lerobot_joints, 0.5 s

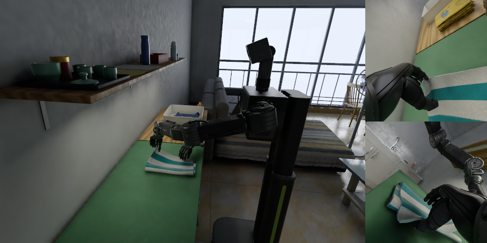R joints 10 34 -34 90 -68 46 91, 438 -69 816, 16 59 -79, 20 77 61, 49, tips 13 9 105, 18 70 105, 3 70 105, -11 70 102, -23 72 92. L joints 75 13 -93 64 79 -43 -6, 612 -36 898, 4 7 -100, -54 84 3, 49, tips 13 -8 105, 18 -70 105, 3 -70 105, -11 -70 102, -23 -72 92. Torso joints 765. Base. Camera 288 1062 1500, 14 -93 -35, -99 -16 2
{"right_j1.pos": 10.3, "right_j2.pos": 33.7, "right_j3.pos": -34.0, "right_j4.pos": 89.5, "right_j5.pos": -68.2, "right_j6.pos": 46.4, "right_j7.pos": 91.0, "right_grip.pos": 60, "right_thumb_x.pos": 12.8, "right_thumb_y.pos": 8.5, "right_thumb_z.pos": 104.8, "right_index_x.pos": 17.7, "right_index_y.pos": 69.9, "right_index_z.pos": 105.4, "right_middle_x.pos": 3.3, "right_middle_y.pos": 69.7, "right_middle_z.pos": 105.3, "right_ring_x.pos": -10.6, "right_ring_y.pos": 69.8, "right_ring_z.pos": 102.4, "right_little_x.pos": -23.0, "right_little_y.pos": 71.7, "right_little_z.pos": 92.1, "left_j1.pos": 75.1, "left_j2.pos": 12.8, "left_j3.pos": -93.1, "left_j4.pos": 64.0, "left_j5.pos": 78.8, "left_j6.pos": -42.6, "left_j7.pos": -5.9, "left_grip.pos": 60, "left_thumb_x.pos": 12.7, "left_thumb_y.pos": -8.4, "left_thumb_z.pos": 104.7, "left_index_x.pos": 17.6, "left_index_y.pos": -69.5, "left_index_z.pos": 105.1, "left_middle_x.pos": 3.4, "left_middle_y.pos": -70.0, "left_middle_z.pos": 105.2, "left_ring_x.pos": -10.7, "left_ring_y.pos": -69.9, "left_ring_z.pos": 102.5, "left_little_x.pos": -23.4, "left_little_y.pos": -71.8, "left_little_z.pos": 92.1, "t1.pos": 764.8, "forward.pos": 0.0, "left.pos": 0.0, "turn_left.pos": 0.0}

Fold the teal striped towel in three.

{"right_j1.pos": 9.6, "right_j2.pos": 34.8, "right_j3.pos": -34.2, "right_j4.pos": 91.2, "right_j5.pos": -68.7, "right_j6.pos": 45.6, "right_j7.pos": 92.2, "right_grip.pos": 54, "right_thumb_x.pos": 12.8, "right_thumb_y.pos": 11.5, "right_thumb_z.pos": 104.8, "right_index_x.pos": 17.7, "right_index_y.pos": 65.9, "right_index_z.pos": 105.4, "right_middle_x.pos": 3.3, "right_middle_y.pos": 65.7, "right_middle_z.pos": 105.3, "right_ring_x.pos": -10.6, "right_ring_y.pos": 65.8, "right_ring_z.pos": 102.4, "right_little_x.pos": -23.0, "right_little_y.pos": 69.2, "right_little_z.pos": 92.1, "left_j1.pos": 75.2, "left_j2.pos": 12.8, "left_j3.pos": -93.1, "left_j4.pos": 64.0, "left_j5.pos": 78.7, "left_j6.pos": -42.6, "left_j7.pos": -5.9, "left_grip.pos": 60, "left_thumb_x.pos": 12.8, "left_thumb_y.pos": -8.5, "left_thumb_z.pos": 104.7, "left_index_x.pos": 16.9, "left_index_y.pos": -69.3, "left_index_z.pos": 105.5, "left_middle_x.pos": 3.5, "left_middle_y.pos": -70.5, "left_middle_z.pos": 105.3, "left_ring_x.pos": -10.7, "left_ring_y.pos": -69.9, "left_ring_z.pos": 102.4, "left_little_x.pos": -23.3, "left_little_y.pos": -71.8, "left_little_z.pos": 92.1, "t1.pos": 764.8, "forward.pos": 0.0, "left.pos": -0.1, "turn_left.pos": 0.0}
